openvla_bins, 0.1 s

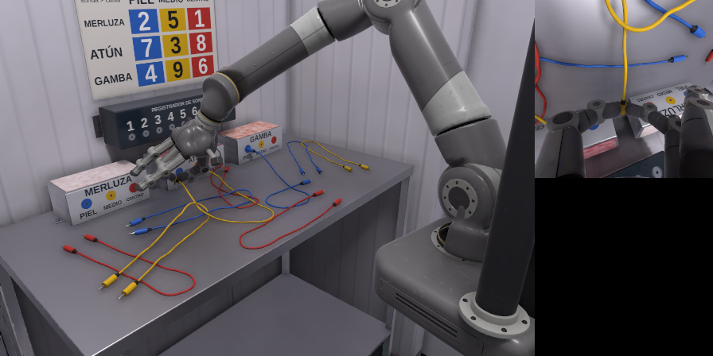R -238 4 1072, -51 75 42, -67 -4 -74, 5, tips 0 -16 158, 30 108 170, 0 12 160, -30 95 176. Base. Camera 475, -2 -92 -39

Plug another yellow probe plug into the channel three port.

129 124 128 115 123 140 0 128 130 127 128 128 128 128 126 127 128 128 128 128 128 128
